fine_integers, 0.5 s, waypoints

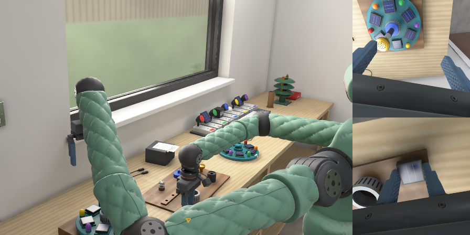R 516 347 30, -1 0 -100, -40 92 1, 39. L 546 715 310, 0 0 -100, 0 100 0, 110. Base. Camera -465 1154 804, 76 -57 -31, -59 -81 4
51563,34677,2973,6326,-30709,-70,3904,54552,71495,30960,28,-31403,-7,11000,0,0,0

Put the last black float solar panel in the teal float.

53699,31091,8468,6944,-30626,20,3304,54554,71536,30932,25,-31410,-17,11000,1,-2,2
